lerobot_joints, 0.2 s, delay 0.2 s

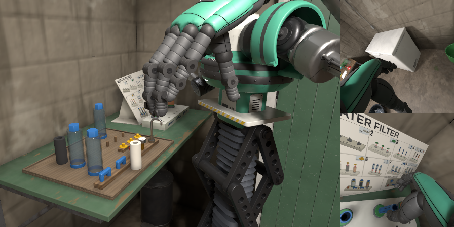R joints -26 25 95 91 28 -78 -1, -48 -778 211, 0 1 -100, 14 -99 -1, 57, tips 15 11 125, 24 82 125, 7 83 126, -10 40 64, -21 39 58. L joints 21 70 16 112 72 -96 15, 418 426 462, 0 0 -100, -100 0 0, 96, tips 15 12 123, 21 -106 124, 4 -106 125, -13 -107 122, -28 -104 102. Torso joints 433. Base. Camera 587 703 542, -41 -86 -30, -90 43 1
{"right_j1.pos": -26.4, "right_j2.pos": 24.7, "right_j3.pos": 94.8, "right_j4.pos": 90.7, "right_j5.pos": 27.8, "right_j6.pos": -78.2, "right_j7.pos": -0.9, "right_grip.pos": 59, "right_thumb_x.pos": 15.0, "right_thumb_y.pos": 10.9, "right_thumb_z.pos": 124.7, "right_index_x.pos": 24.0, "right_index_y.pos": 82.3, "right_index_z.pos": 125.4, "right_middle_x.pos": 6.6, "right_middle_y.pos": 82.8, "right_middle_z.pos": 125.6, "right_ring_x.pos": -9.5, "right_ring_y.pos": 40.3, "right_ring_z.pos": 64.1, "right_little_x.pos": -21.5, "right_little_y.pos": 39.3, "right_little_z.pos": 57.9, "left_j1.pos": 21.2, "left_j2.pos": 69.9, "left_j3.pos": 15.9, "left_j4.pos": 111.6, "left_j5.pos": 71.6, "left_j6.pos": -96.1, "left_j7.pos": 15.0, "left_grip.pos": 100, "left_thumb_x.pos": 15.0, "left_thumb_y.pos": 12.0, "left_thumb_z.pos": 123.1, "left_index_x.pos": 21.1, "left_index_y.pos": -105.7, "left_index_z.pos": 124.2, "left_middle_x.pos": 4.0, "left_middle_y.pos": -106.2, "left_middle_z.pos": 125.3, "left_ring_x.pos": -12.5, "left_ring_y.pos": -106.9, "left_ring_z.pos": 121.5, "left_little_x.pos": -28.1, "left_little_y.pos": -104.4, "left_little_z.pos": 102.2, "t1.pos": 433.0, "forward.pos": 0.0, "left.pos": 0.0, "turn_left.pos": 0.0}

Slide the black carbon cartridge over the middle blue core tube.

{"right_j1.pos": -24.0, "right_j2.pos": 18.9, "right_j3.pos": 86.4, "right_j4.pos": 104.7, "right_j5.pos": 31.5, "right_j6.pos": -82.1, "right_j7.pos": -2.4, "right_grip.pos": 59, "right_thumb_x.pos": 14.4, "right_thumb_y.pos": 10.7, "right_thumb_z.pos": 124.7, "right_index_x.pos": 24.0, "right_index_y.pos": 82.3, "right_index_z.pos": 125.4, "right_middle_x.pos": 6.5, "right_middle_y.pos": 83.0, "right_middle_z.pos": 125.6, "right_ring_x.pos": -9.5, "right_ring_y.pos": 40.3, "right_ring_z.pos": 65.9, "right_little_x.pos": -21.4, "right_little_y.pos": 39.4, "right_little_z.pos": 58.8, "left_j1.pos": 21.3, "left_j2.pos": 69.9, "left_j3.pos": 15.9, "left_j4.pos": 111.6, "left_j5.pos": 71.6, "left_j6.pos": -96.1, "left_j7.pos": 15.0, "left_grip.pos": 100, "left_thumb_x.pos": 15.0, "left_thumb_y.pos": 12.0, "left_thumb_z.pos": 123.1, "left_index_x.pos": 21.1, "left_index_y.pos": -105.7, "left_index_z.pos": 124.2, "left_middle_x.pos": 4.0, "left_middle_y.pos": -106.2, "left_middle_z.pos": 125.3, "left_ring_x.pos": -12.5, "left_ring_y.pos": -106.9, "left_ring_z.pos": 121.5, "left_little_x.pos": -28.1, "left_little_y.pos": -104.4, "left_little_z.pos": 102.2, "t1.pos": 432.9, "forward.pos": 0.0, "left.pos": 0.0, "turn_left.pos": 0.0}
